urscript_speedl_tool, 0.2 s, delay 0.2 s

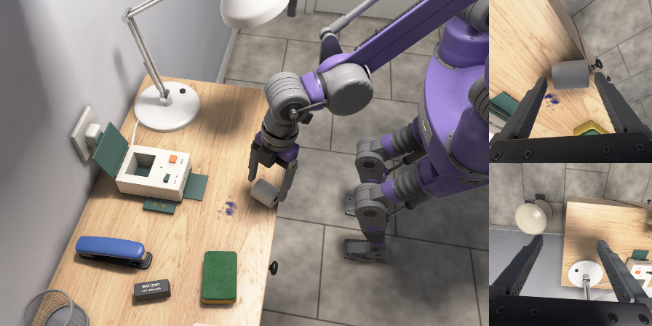R 107 514 793, 0 100 0, -18 0 -98, 80. L 51 757 478, -10 99 -12, 78 0 -62, 70. Camera 805, 0 82 58, 100 0 0

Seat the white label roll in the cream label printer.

speedl(in_tool([0.000, 0.000, 0.000, 0.00, 0.00, 0.00]), a=5) # right
rq_move(0) # right
speedl(in_tool([0.000, 0.000, 0.000, 0.00, 0.00, 0.00]), a=5) # left
rq_move(112) # left
